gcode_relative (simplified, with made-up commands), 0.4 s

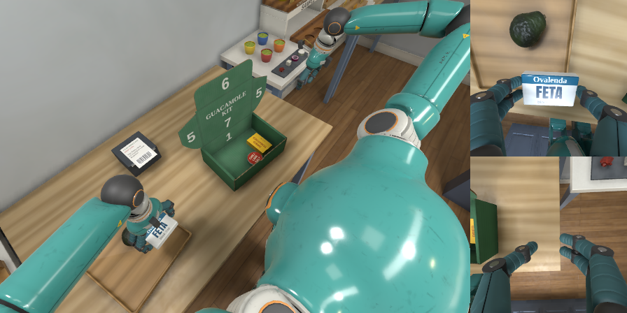R 378 -473 992, 19 0 -98, 1 -100 0, 34, tips 0 -26 145, 12 25 146, -12 25 147. L 389 237 932, 1 -1 -100, 14 -99 1, 81, tips 0 51 145, 12 -47 147, -12 -47 147. Base. Camera 104 239 1564, 37 -42 -83, -76 -65 -1

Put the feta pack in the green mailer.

T1 G91 G1 X0.0 Y0.0 Z0.0 A0.0 B0.0 C0.0 S34.1
T2 G91 G1 X24.3 Y-108.3 Z17.7 A0.0 B0.4 C18.9 S66.1
